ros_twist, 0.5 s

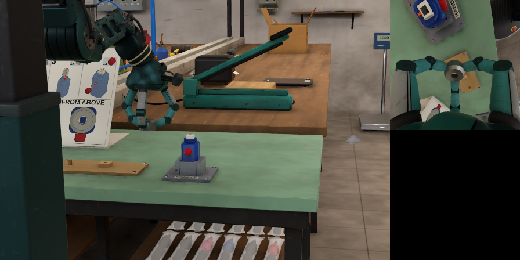R 504 -31 107, -3 2 -100, -60 80 3, 34, tips 0 -26 136, 21 12 135, -22 12 135. Base. Camera -844 -527 393, 94 27 -20, 27 -96 -2

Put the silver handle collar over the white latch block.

twist: {linear: {x: 0.004, y: -0.168, z: -0.002}, angular: {x: -0.02, y: -0.05, z: 0.68}}
gripper: {position: 0.019}
thumb: {thumb_x: 0.000, thumb_y: 0.000, thumb_z: 0.000}
index: {index_x: 0.000, index_y: 0.000, index_z: 0.000}
middle: {middle_x: 0.000, middle_y: 0.000, middle_z: 0.000}
cmd_vel: {linear: {x: 0.000, y: 0.000}, angular: {z: 0.000}}
